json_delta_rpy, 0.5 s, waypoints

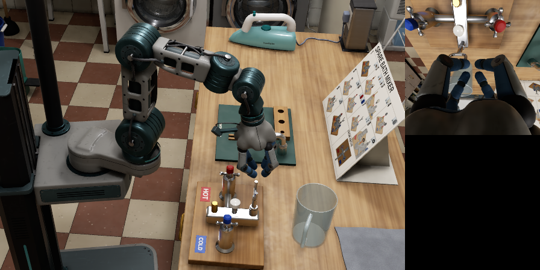R 516 -221 189, 17 -8 -98, 82 56 10, 23, tips 0 -21 156, 20 0 156, 0 21 156, -21 0 156. Base. Camera 187 -1316 1221, 12 77 -63, 99 -13 3

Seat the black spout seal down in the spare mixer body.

{"arm": {"position": {"x": 47.4, "y": 114.4, "z": 5.6}, "rotation": {"roll": -2.4, "pitch": -19.3, "yaw": 2.9}, "grip": 0.10, "thumb": {"thumb_x": 0.0, "thumb_y": -0.9, "thumb_z": 0.7}, "index": {"index_x": 1.5, "index_y": 0.0, "index_z": 0.3}, "middle": {"middle_x": 0.0, "middle_y": -0.1, "middle_z": 0.8}, "ring": {"ring_x": -0.5, "ring_y": 0.0, "ring_z": 0.8}}}
